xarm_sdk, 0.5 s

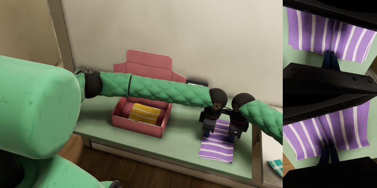R 689 -454 815, 0 1 -100, 99 -10 0, 7. L 690 -352 815, 0 0 -100, -100 10 0, 3. Base. Camera -92 -261 1689, 73 19 -66, 26 -97 0
right.set_servo_cartesian([688.9, -454.4, 815.0, 179.8, -0.5, 84.1])
right.set_gripper_position(58)
left.set_servo_cartesian([690.2, -352.0, 814.6, 179.9, -0.1, -95.7])
left.set_gripper_position(24)
base.move(0.0, 0.0, 0.0)

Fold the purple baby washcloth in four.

right.set_servo_cartesian([688.8, -456.1, 827.0, 180.0, -0.3, 84.1])
right.set_gripper_position(48)
left.set_servo_cartesian([691.0, -351.7, 826.2, 179.8, -0.1, -95.7])
left.set_gripper_position(45)
